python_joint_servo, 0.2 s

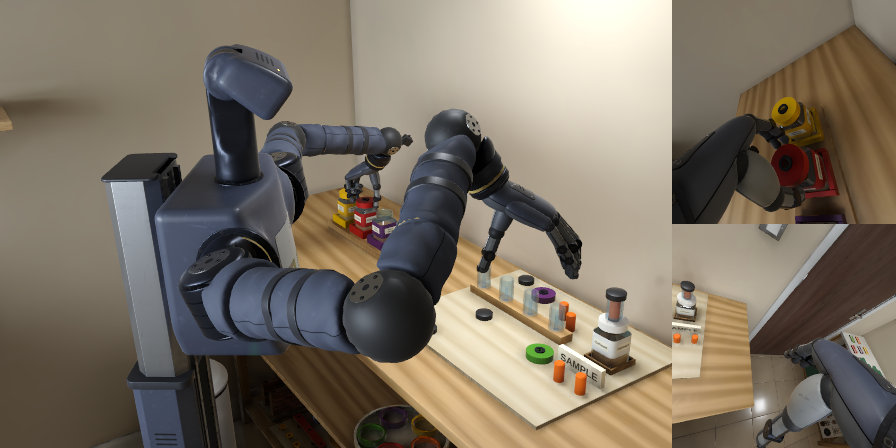R joints 110 45 -76 116 -100 97 -111, 486 -148 389, 0 0 -100, 100 0 0, 96, tips 15 -12 123, 21 106 124, 4 106 125, -13 107 122, -28 104 102. L joints 99 99 -112 64 59 -89 110, 201 824 117, 0 1 -100, 78 -62 0, 62, tips 15 -8 124, 24 -85 125, 7 -86 125, -10 -40 66, -21 -39 59. Torso joints 668. Base. Camera 323 -1098 857, -10 92 -39, 99 9 -5
right.servo_j([1.921, 0.784, -1.318, 2.026, -1.741, 1.698, -1.936])
right.gripper.move(0.096)
right.move_thumb(0.015, -0.012, 0.123)
right.move_index(0.021, 0.106, 0.124)
right.move_middle(0.004, 0.106, 0.125)
right.move_ring(-0.013, 0.107, 0.122)
right.move_little(-0.028, 0.104, 0.102)
left.servo_j([1.728, 1.734, -1.948, 1.121, 1.025, -1.561, 1.924])
left.gripper.move(0.062)
left.move_thumb(0.015, -0.008, 0.124)
left.move_index(0.024, -0.085, 0.125)
left.move_middle(0.007, -0.086, 0.125)
left.move_ring(-0.010, -0.040, 0.066)
left.move_little(-0.021, -0.039, 0.059)
torso.move(0.668)
base.move(0.000, 0.000, 0.000)

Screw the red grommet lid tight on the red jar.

right.servo_j([1.922, 0.785, -1.317, 2.028, -1.739, 1.699, -1.935])
left.servo_j([1.701, 1.601, -1.997, 0.892, 1.194, -1.657, 2.101])
left.move_thumb(0.015, -0.007, 0.124)
left.move_index(0.023, -0.086, 0.125)
left.move_middle(0.007, -0.085, 0.125)
left.move_ring(-0.010, -0.041, 0.065)
